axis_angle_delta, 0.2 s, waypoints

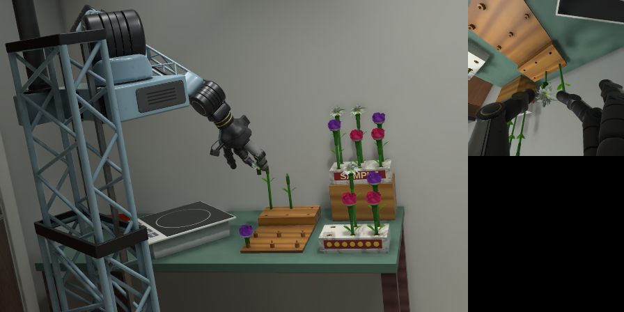R 543 76 223, 52 -7 -85, 17 99 2, 40, tips 0 -33 176, 30 105 171, 0 30 178, -30 105 171. Camera -715 -1321 666, 63 75 -21, 74 -66 -13

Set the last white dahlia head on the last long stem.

position: 1.1 0.5 0.7; rotation: 0.05 -0.02 1.00 9.9; gripper: 2.6; thumb: 0.0 0.3 -0.1; index: 0.0 0.0 0.0; middle: 0.0 -0.4 -0.1; ring: 0.0 0.1 0.0
